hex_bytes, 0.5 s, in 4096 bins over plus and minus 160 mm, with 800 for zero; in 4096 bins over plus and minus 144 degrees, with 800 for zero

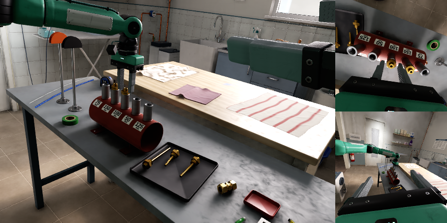R 114 9 237, -47 7 88, 82 -33 47, 110. L -119 291 848, 0 100 -1, -83 0 56, 39. Camera 1291, 4 40 92, 99 -11 0

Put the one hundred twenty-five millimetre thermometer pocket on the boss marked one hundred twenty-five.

800800801800800800000A786906347F77B668CA5F
